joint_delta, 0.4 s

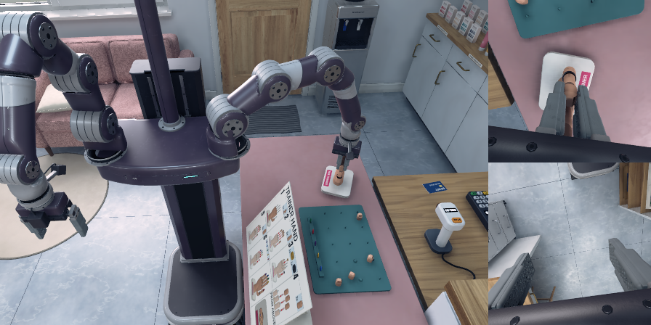R joints 9 -1 22 119 0 40 -9, 342 -231 409, 0 0 -100, 0 100 0, 94. L joints 106 57 16 81 1 26 50, -63 614 171, 1 0 -100, -38 -92 0, 16. Torso joints 901. Base. Camera 834 220 1105, -71 1 -70, 4 100 -3

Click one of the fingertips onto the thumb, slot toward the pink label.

R498499500501499501502500 L500510501493496496503484 B500500500
